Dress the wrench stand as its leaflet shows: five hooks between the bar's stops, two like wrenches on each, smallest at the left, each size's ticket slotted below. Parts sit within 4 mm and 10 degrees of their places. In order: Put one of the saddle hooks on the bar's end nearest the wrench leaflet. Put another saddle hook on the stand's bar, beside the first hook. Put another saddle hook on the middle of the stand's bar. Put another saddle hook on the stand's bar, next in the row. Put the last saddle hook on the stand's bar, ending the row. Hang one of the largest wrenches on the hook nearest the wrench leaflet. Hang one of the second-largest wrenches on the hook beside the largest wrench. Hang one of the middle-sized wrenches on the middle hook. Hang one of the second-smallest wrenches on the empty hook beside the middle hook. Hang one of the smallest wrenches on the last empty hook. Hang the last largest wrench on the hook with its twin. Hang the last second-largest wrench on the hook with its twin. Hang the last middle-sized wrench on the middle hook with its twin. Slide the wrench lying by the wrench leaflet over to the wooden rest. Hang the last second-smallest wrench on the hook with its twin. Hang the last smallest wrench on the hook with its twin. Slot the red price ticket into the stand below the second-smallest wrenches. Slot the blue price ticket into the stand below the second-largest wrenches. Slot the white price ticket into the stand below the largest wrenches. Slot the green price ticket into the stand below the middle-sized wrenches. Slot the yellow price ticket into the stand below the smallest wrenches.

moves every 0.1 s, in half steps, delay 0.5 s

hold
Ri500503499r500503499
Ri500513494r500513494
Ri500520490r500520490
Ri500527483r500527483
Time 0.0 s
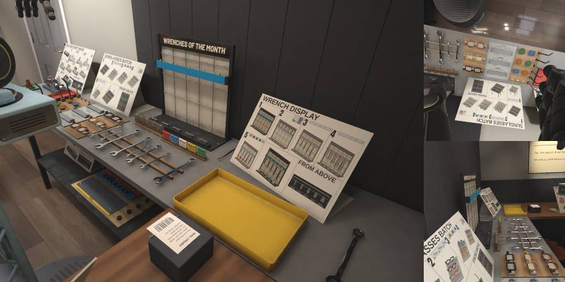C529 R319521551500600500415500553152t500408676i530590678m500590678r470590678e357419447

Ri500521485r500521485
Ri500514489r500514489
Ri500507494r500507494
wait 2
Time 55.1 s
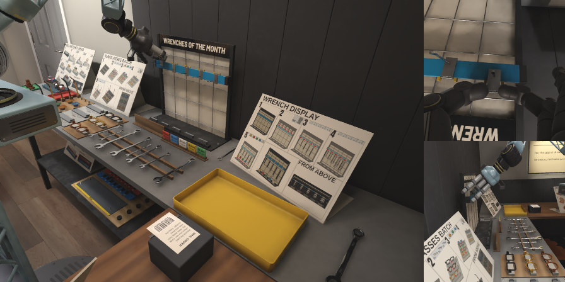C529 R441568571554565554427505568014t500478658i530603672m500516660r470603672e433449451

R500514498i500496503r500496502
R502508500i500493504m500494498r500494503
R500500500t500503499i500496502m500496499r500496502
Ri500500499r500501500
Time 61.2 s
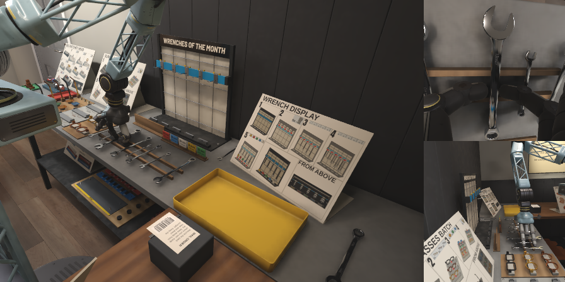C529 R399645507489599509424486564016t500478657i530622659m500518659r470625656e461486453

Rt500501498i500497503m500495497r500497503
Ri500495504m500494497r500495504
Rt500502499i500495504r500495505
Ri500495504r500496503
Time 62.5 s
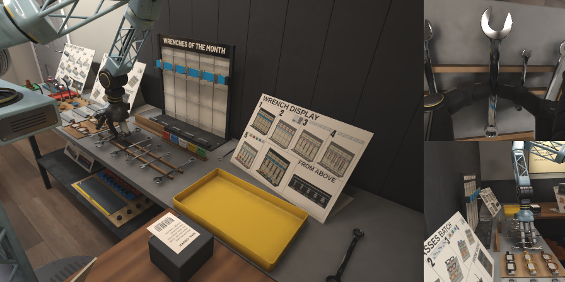C529 R399638507489599509424486564006t500483658i530613666m500512659r470614666e458477448

R588444491511502511500t500507496i500494503m500490495r500494504e514496383
R590442491514502502500i500494503r500494504e506496386
R586450491515502492500t500508495i500494503m500489494r500497502e493484408
R566468492516504482500i500494503r500497501e465456464
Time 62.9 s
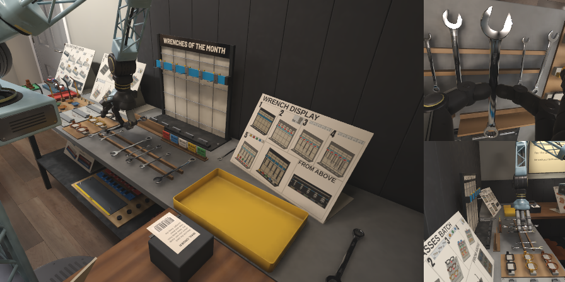C529 R412623505484598514425478562005t500483658i530609669m500512660r470609669e455464429

R546482496515504476500e438428520
R526488499512504480500i500496502r500498501
R514492498506502487500r500495502
R509498495503502492500
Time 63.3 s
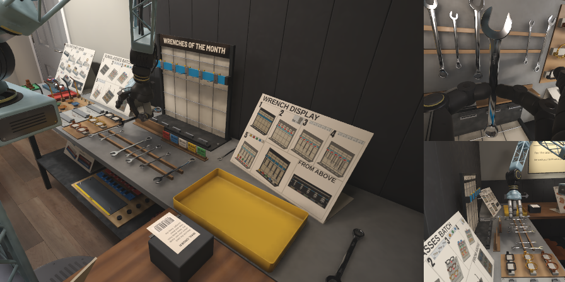C529 R430611503480595523427470561005t500483658i530602673m500512660r470603673e456462406

R508496499
R506496499501500494500
R508498497503502494500
R506498499503502494500
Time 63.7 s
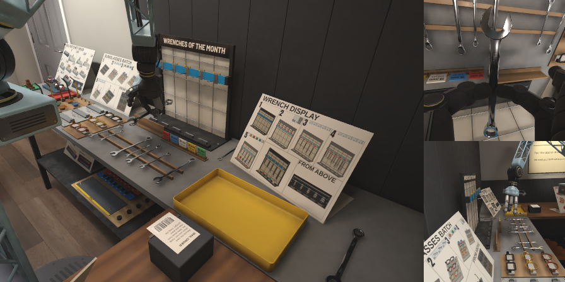C529 R439608503493594532424474560005t500483658i530596675m500512660r470600674e446450410

R504496500501500494500
R506494497501500494500
R506498497
R502504498501502496500
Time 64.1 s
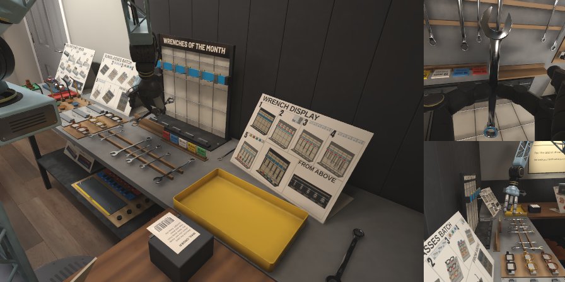C529 R441607502498594534424477560005t500483658i530595676m500512660r470596676e440445416

R505504495501502496500
R506496499503500494500
R508488501503500492500
R510490499503502492500
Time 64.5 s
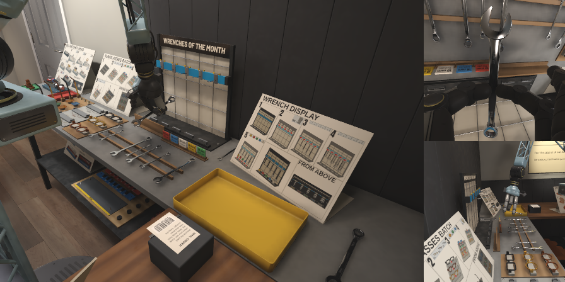C529 R443607502502593536423478560005t500483658i530595676m500512660r470596676e434441423

R512492499503502492500
R512494501505502489500
R514492500505502489500
R514494498505502489500
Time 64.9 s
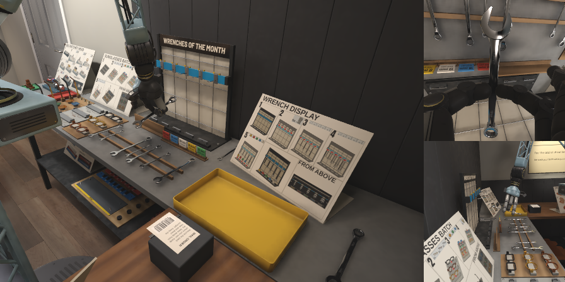C529 R444607502504593537423480560005t500483658i530595676m500512660r470596676e422435437

R514496496505502489500e481498523
R514496496505502489500e484500518
R518494498506502487500e483502522
R528492499511504478500e482506532
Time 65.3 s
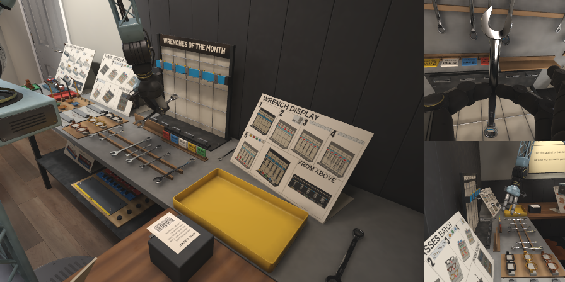C529 R446606502511591540422482561005t500483658i530595676m500512660r470596676e413433447

R538490497517506472500
R547490492518506468500
R550490494522506467500
R552494496524504467500
